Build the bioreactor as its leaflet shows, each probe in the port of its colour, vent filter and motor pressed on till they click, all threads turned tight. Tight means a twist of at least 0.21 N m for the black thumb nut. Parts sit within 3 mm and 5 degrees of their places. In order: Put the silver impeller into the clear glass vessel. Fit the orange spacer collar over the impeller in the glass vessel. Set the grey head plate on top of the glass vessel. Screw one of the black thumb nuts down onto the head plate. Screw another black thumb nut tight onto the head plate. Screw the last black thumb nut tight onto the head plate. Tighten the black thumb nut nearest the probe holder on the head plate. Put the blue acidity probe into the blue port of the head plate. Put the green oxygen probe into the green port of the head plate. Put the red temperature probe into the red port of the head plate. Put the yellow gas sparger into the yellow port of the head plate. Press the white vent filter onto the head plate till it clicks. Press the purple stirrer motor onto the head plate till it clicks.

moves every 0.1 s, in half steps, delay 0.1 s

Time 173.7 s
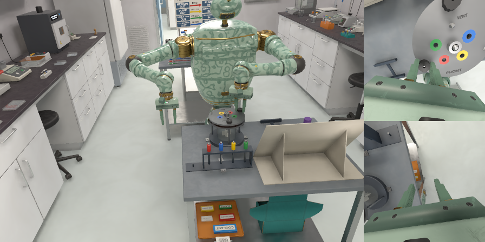C530 R471677544501598480400500496050e426617611 L564672561499600500417499555027e634622579

L502506504500618500500e494542508
L502506504500618500500
L502506504500618500500e492540512
L502506506500618500500
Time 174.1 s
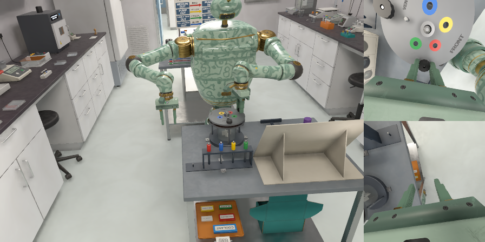C530 R471677544501598480400500496050e426617611 L564672561499600500491500600027e632630580

L502506506502618500500e487542514
L502506506502618500500
L502506504500618500500
L502506504502618500500e498512504
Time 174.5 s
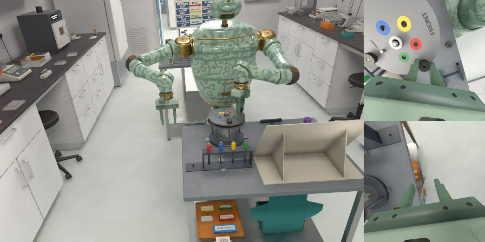C530 R471677544501598480400500496050e426617611 L564672561499600500572500569027e630638582

L502506504502618500500e504500500
L502506504502618500500e504500500
L502506504502618500500e500506504
L502506504502618500500e500508504
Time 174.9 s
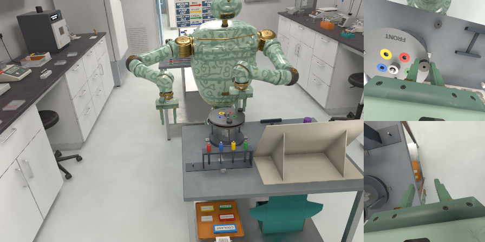C530 R472677544501598480400500496050e426617611 L564672561499600500599501487027e630638583

L502506504502618500500e502504502
L502506504502618500500e502500500
L502506504502618500500e500506502
L502506504502618500500e498510504
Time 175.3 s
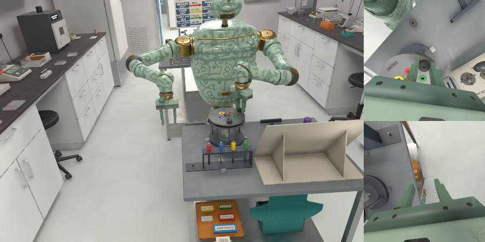C530 R471677544501598480400500496050e426617611 L564672561499600500553500415027e630638583

L502506504502610500500
L500506504502568500500
L500506504502524500500
hold
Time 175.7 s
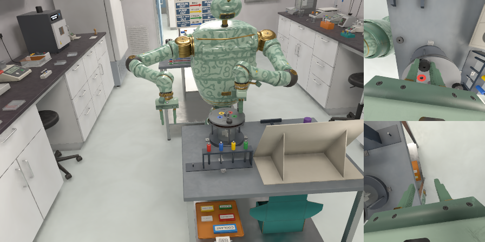C530 R471677544501598480400500496050e426617611 L564672561500600500483500402027e629641584

hold
L500500500500500500500
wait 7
L500500500500500500511
hold
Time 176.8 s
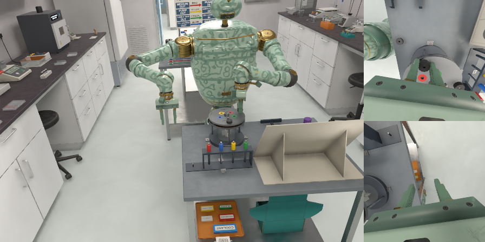C530 R471677544501598480400500496050e426617611 L564672561499600500481500402027e629641584

hold
L500500502500472500500
L500502504500426500500
L502502504500398500500
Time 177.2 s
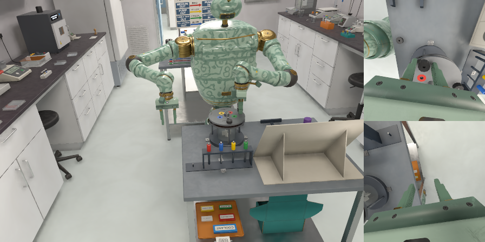C530 R471677544501598480400500496050e426617611 L564672561499600500489500401038e629640583

L502500502500392500500e512470490
L500498500500390500500
L498496500500390500500
L500496500500390500500
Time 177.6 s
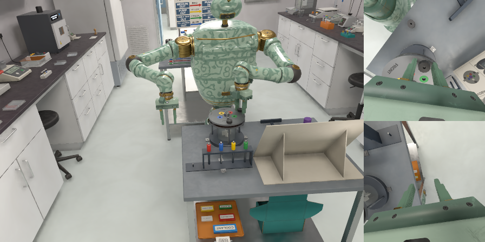C530 R471677544501598480400500496050e426617611 L564673561500600500565501424038e632633581

L500498500500390500500e506470492
L500498500500390500500
L500498502500390500500
L500498502500390500500
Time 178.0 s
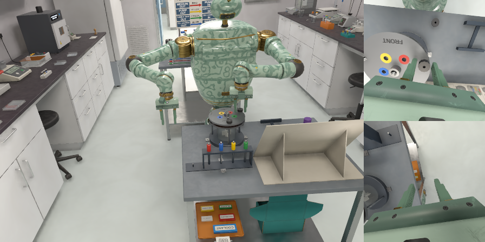C530 R472677544501598480400500496050e426617611 L564673561499600500600501498038e633625579

L500498500500390500500
L500498500500390500500e502474496
L500500500500392500500
L502500500500392500500
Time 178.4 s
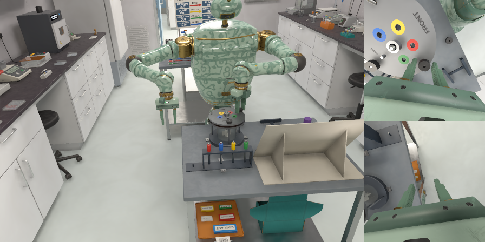C530 R471677544501598480400500496050e426617611 L564672561499600500568500574038e634618578

L502498500500390500500
L500498500500390500500
L500498500500390500500
L500498502500390502500
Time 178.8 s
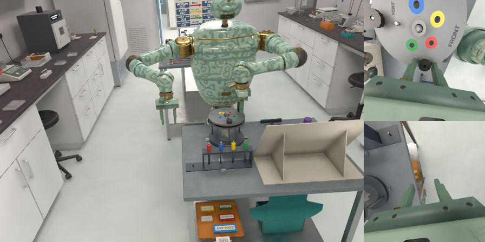C530 R471677544501598480400500496050e426617611 L564673561500600500490500600038e634611577

L500498502500390502500
L500498500500390500500
L500498500500390500500
L500498500500390500500
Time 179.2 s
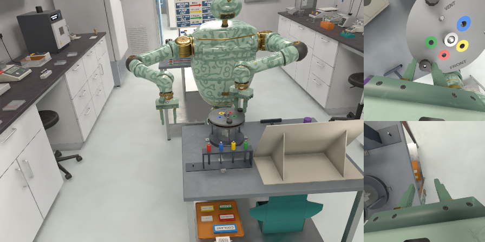C530 R472677544501598480400500496050e426617611 L564672561499600500419500558038e633603577

L502498500500392502500e494474502
L500498500500392502500
L500500502500390500500
L500500502500418500500
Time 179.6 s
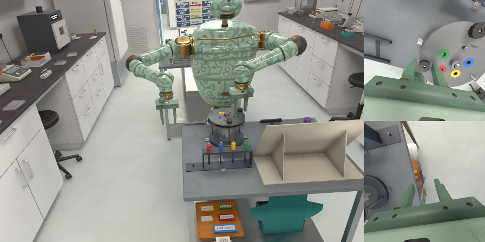C530 R472677544501598480400500496050e426617611 L564672561499600500402499479038e631596577

L500498500500466502500
L500498500500494502500
L502498502500500500500
hold
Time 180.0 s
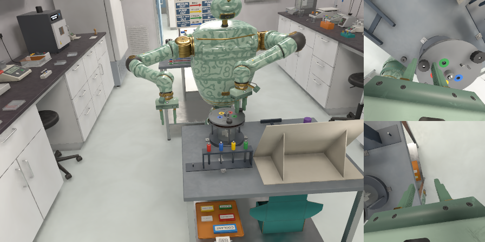C530 R472677544501598480400500496050e426617611 L564672561499600500417499445038e630592578

L500500500500500500462
L500500500
hold
hold
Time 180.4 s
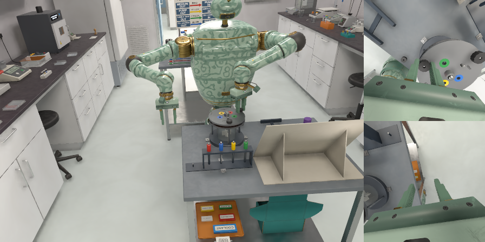C530 R472677544501598480400500496050e426617611 L564672561499600500417500444027e630592578

hold
L500500500500530500500
L500500502500574500500
L500500502500600500500
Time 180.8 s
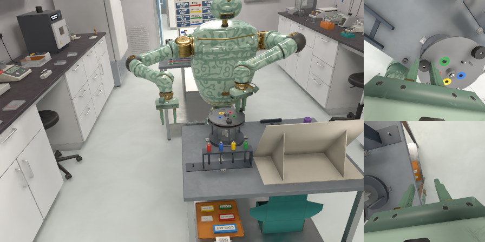C530 R471677544501598480400500496050e426617611 L564672561499600500409500460027e630593578

L500500502500608498500
L500500502500608498500
L502500502500608500500
L502500502498608500500
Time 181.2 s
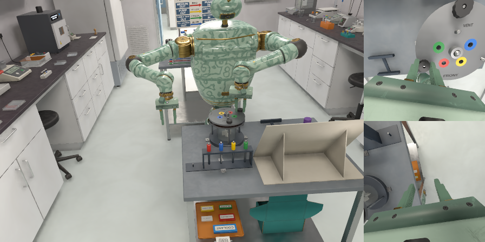C530 R471677544501598480400500496050e426617611 L564672561499600500408499539027e632600577

L502500502498608498500
L504500502498608498500
L504500502498608498500e506538502
L504500502498608498500
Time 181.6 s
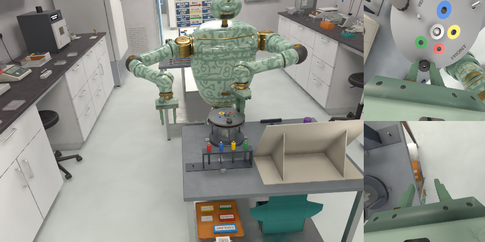C530 R471677544501598480400500496050e426617611 L563672561499600500467499594027e634607577

L504500500498608498500
L504500500498608498500
L504500500498608500500
L504500500498608500500
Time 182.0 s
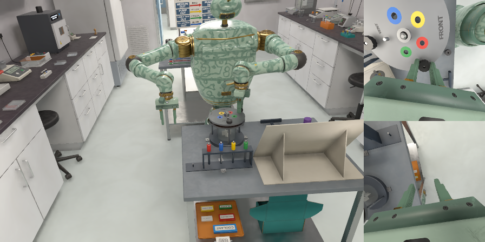C530 R471677544501598480400500496050e426617611 L563672562499600501548500588027e634615578

L504502498498608500500e502538506
L504502498498610500500
L502502498498608500500
L502502498498608500500
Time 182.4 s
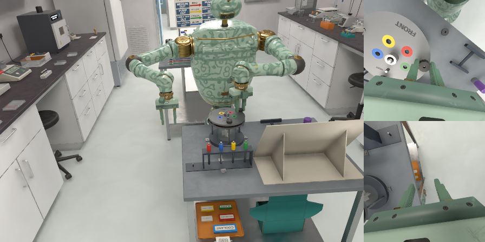C530 R471677544501598480400500496050e426617611 L564672562499600501597500524027e634622579

L502502498498608502500e496538508
L500502498498608502500
L500502500500610502500
L498502500500608502500e490538510
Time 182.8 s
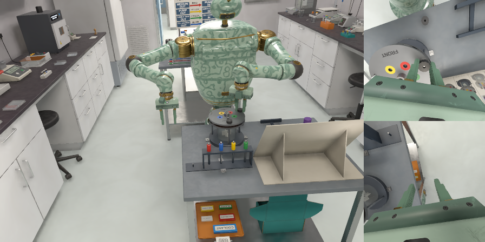C530 R472677544501598480400500496050e426617611 L564672562500600501583501444027e633629580

L498502500500608502500
L498502502500608502500
L498502502500608502500e485538513
L496502502502580502500
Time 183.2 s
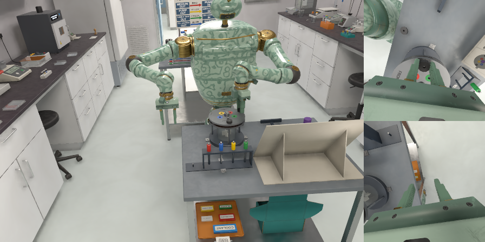C530 R471677544501598480400500496050e426617611 L564672561500600500515500401027e631636582

L496502504502536502500
hold
hold
L500500500500500500500
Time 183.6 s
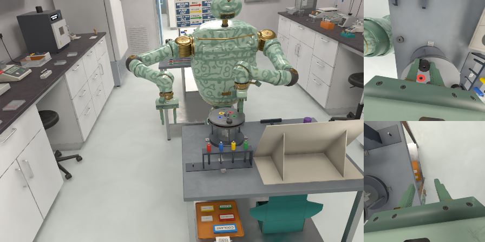C530 R472677544501598480400500496050e426617611 L564672561500600500489500401027e629639583

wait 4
L500500500500500500500
hold
hold
hold
L500500500500500500511
hold
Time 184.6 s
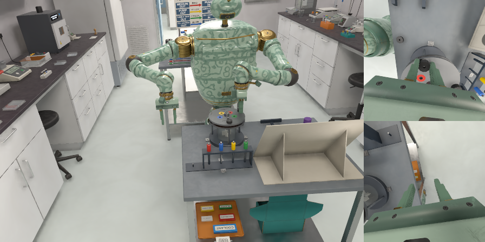C530 R471677544501598480400500496050e426617611 L564672561500600500488500401028e629639583

hold
L500498502
L500498502500486500500
L498500504500442502500
L498502504500404502500
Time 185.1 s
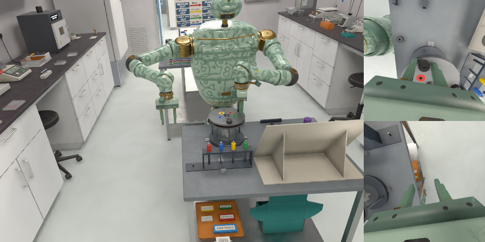C530 R471677544501598480400500496050e426617611 L564672561500600500493500400038e630639583

L498500502500392500500
L500498502502390500500e508470490
L500498502500390500500
L500498500500390500500
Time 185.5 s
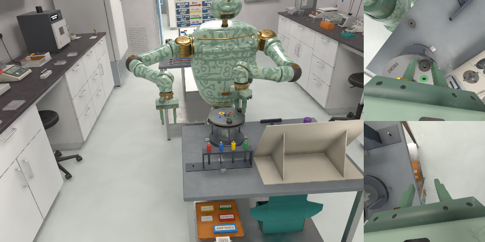C530 R471677544501598480400500496050e426617611 L564673561499600500565501424038e632632581

L500498500500390500500
L500498500500390500500e506472494
L500498500500390502500
L500498500500392502500
